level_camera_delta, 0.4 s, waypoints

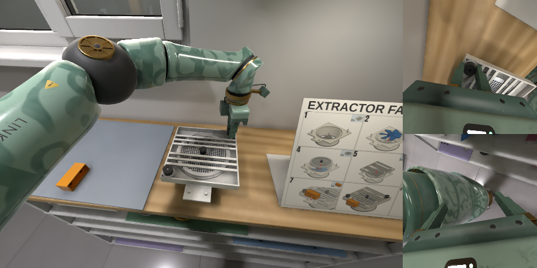R 222 686 -95, -49 83 26, 80 31 51, 110. L 101 345 371, 1 100 1, 6 1 -100, 26. Base. Head 7 44. Camera 1247, 0 70 72, 100 0 0

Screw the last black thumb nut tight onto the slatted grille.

R500500500 L500500500501597503474 B500500500 E500500
